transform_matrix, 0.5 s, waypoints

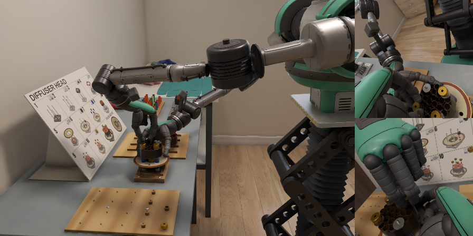R 528 95 878, 1 86 -51, 100 -1 1, 44, tips 18 7 125, 16 87 126, 6 44 72, -10 41 64, -21 39 58. L 547 94 930, 0 0 -100, 69 73 0, 8, tips 16 -34 124, 23 -57 123, 6 -58 124, -10 -40 61, -21 -40 55. Base. Camera 372 929 1296, 9 -94 -34, -100 -8 -2
right matrix: -0.010 1.000 0.012 0.528 0.507 -0.006 0.862 0.095 0.862 0.015 -0.507 0.878; gripper: 0.044; thumb: 0.018 0.007 0.125; index: 0.016 0.087 0.126; middle: 0.006 0.044 0.072; ring: -0.010 0.041 0.064; little: -0.021 0.039 0.058
left matrix: -0.728 0.686 -0.003 0.547 0.686 0.728 -0.002 0.094 0.001 -0.003 -1.000 0.930; gripper: 0.008; thumb: 0.016 -0.034 0.124; index: 0.023 -0.057 0.123; middle: 0.006 -0.058 0.124; ring: -0.010 -0.040 0.061; little: -0.021 -0.040 0.055
base: 0.000 0.000 0.000

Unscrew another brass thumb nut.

right matrix: -0.007 1.000 0.010 0.527 0.513 -0.005 0.858 0.096 0.858 0.011 -0.513 0.875; thumb: 0.015 0.007 0.125; index: 0.015 0.087 0.126; ring: -0.010 0.041 0.063
left matrix: -0.999 -0.053 -0.002 0.548 -0.053 0.999 0.006 0.095 0.002 0.007 -1.000 0.931; gripper: 0.000; thumb: 0.016 -0.042 0.121; index: 0.023 -0.057 0.125; middle: 0.006 -0.055 0.123; ring: -0.010 -0.041 0.057; little: -0.021 -0.041 0.051
